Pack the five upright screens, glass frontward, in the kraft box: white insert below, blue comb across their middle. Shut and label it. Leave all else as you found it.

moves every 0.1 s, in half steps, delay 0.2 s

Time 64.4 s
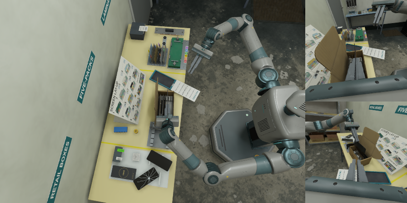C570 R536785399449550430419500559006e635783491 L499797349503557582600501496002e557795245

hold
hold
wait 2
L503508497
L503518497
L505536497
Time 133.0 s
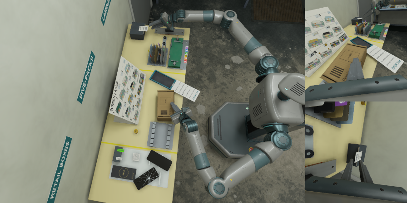C570 R469816523414550514451413508024e612786504 L506815358464558573590499544000e561784229

L502490499
L502488499
L502486499
L502484499
L501484498
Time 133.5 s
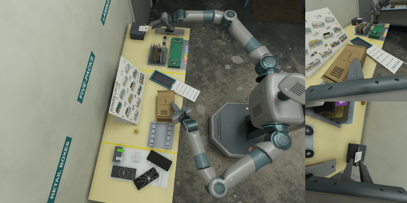C570 R469816523414550514451413508024e612786504 L506814358464558573590499544000e561783229

L501484498
L501486498e500486500
L502486499e500488500
hold
L503492497
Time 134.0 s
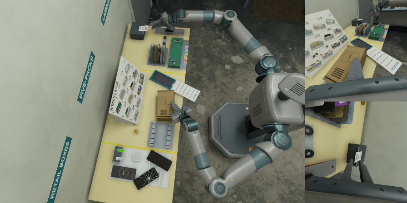C570 R469816523414550514451413508024e612786504 L506811358464558573590499544000e561782230

hold
hold
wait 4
L502498494
hold
hold
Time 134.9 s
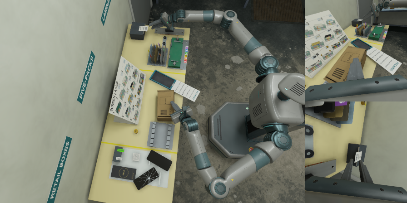C570 R469816523414550514451413508024e612786504 L506810358464558573590499544000e561780229

L502498499
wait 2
R495500496 L500498492500502500500
R487504496 L500498485500504500500
R474512495 L496498476500506500500
R466516495 L494498469500508500500
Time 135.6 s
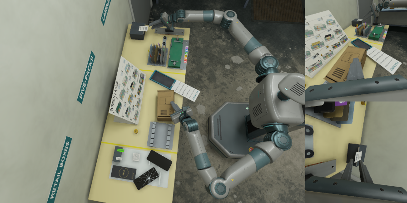C570 R469816523414550514451413508024e612786504 L506810358464558573590499544000e561780229

R462518495502498501500 L490500462498508501500
R464516496 L491504458498510501500
R473512499 L494508463
R482508499500500500476 L496512470500508500500
L500516479
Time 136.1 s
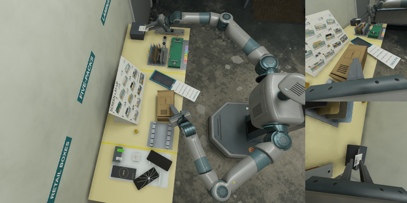C570 R462820523414550513451413507024e604788500 L504810352468558575592500539000e563782225

L501518488
R499504498 L504520495
L502522499
L502518499
L502512499
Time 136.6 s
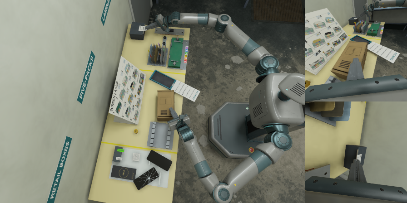C570 R460820523414549513452413507000e602788498 L504813348471558576593500536000e565785223

R499506498 L502508501
R497498497 L502508501
R497488497
R495474496
R498458491
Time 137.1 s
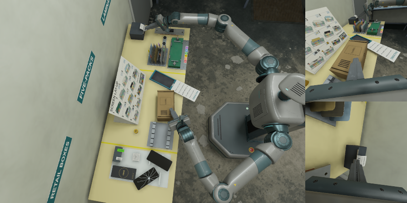C570 R460820523414549513451413508000e601788498 L504815348470558576593501536000e565786223

R503448482
R512446464
R518450445500498500500
R524456417
R530464396500496500500
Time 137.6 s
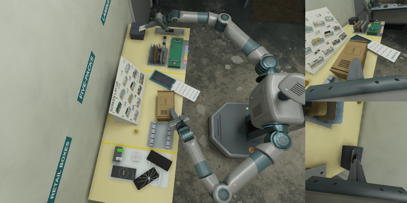C570 R459813521414550513451413508000e601785498 L504815348470558576593501536000e566786222

R531468378
R532472372500496500500
R532476366500496500500
R533476364500494500500 L501508498
R533476364e495488496
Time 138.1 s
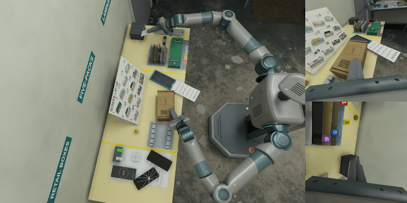C570 R465806500414550511451413506000e607783501 L504815348470558576593501536000e566786222

R532474366500496500500
R532476366500496500500
R533480364501496498500
R533480364500494500500
R533478364e460486474
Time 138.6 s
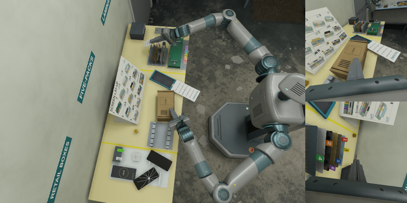C570 R471801473414549509451413505000e607781501 L504815348470558576593501536000e566786222

R534480366500496500500e456484471
R534480364500496500500e450482465
R534482364e446484462
R534482364500496500500e440482454
R534482364
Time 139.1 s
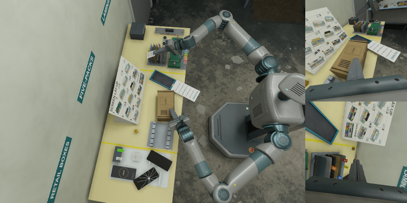C570 R478797445413549507451413504000e599778496 L504815348470558576593501536000e566786222

R534484366500496500500
R534490366
R536498367501496498500
R538508367e431488428
R540514368500496500500e433490423
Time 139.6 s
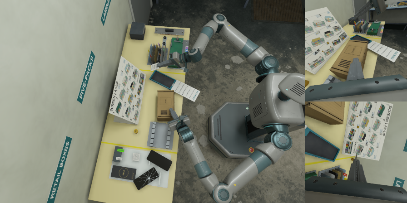C570 R485794418413549505451413502000e587775486 L504815347470558576593501536000e566786222

R540520368e431494414
R539524370e431498407
R539526370500498500500
R538528374
R537526384
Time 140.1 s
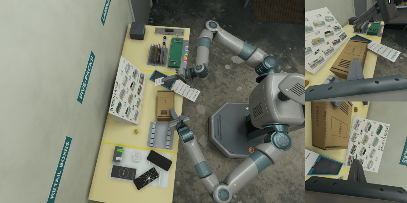C570 R492797390413549503451413501000e572773470 L504815347470558576593501536000e566786222

R533522397498498499500
R524514422
R518510445
R511506468500498500500
R507504483
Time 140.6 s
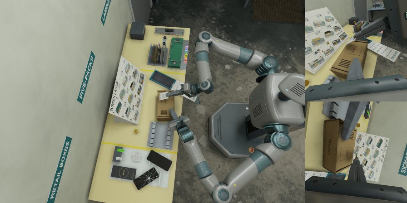C570 R499803367413550502450413501000e561774450 L504815347470558576593500536000e566786222

R504500495
hold
hold
R502498501
hold
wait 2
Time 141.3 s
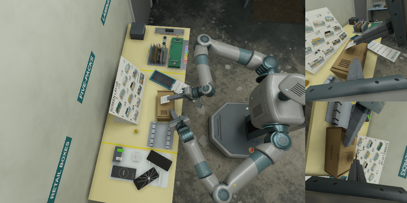C570 R500804363413550501450413501000e560774446 L504815347470558576593501536000e566786222

hold
R501500502
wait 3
R499498502
L504506501
L504504501
L502502501
L501500502
L501498502
L503496503
L503492503
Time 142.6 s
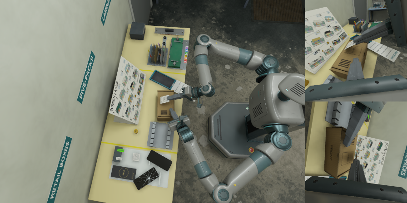C570 R500804363413550501450413501000e560774447 L504815347471558576593500536000e566786222

L503488503
R504498501 L501486502
L499484504
L494484507498500499500
L488482511
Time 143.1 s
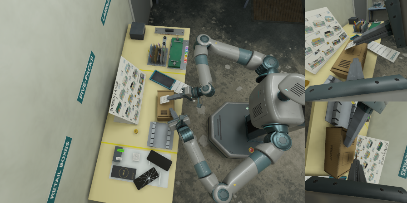C570 R500804363413550501450413501000e560774447 L504814347471558576593500536000e565785223

L481480515496500501500
L476478520
L471476523496500501500
L468476526496500501500e474482540
L468478524e476478539
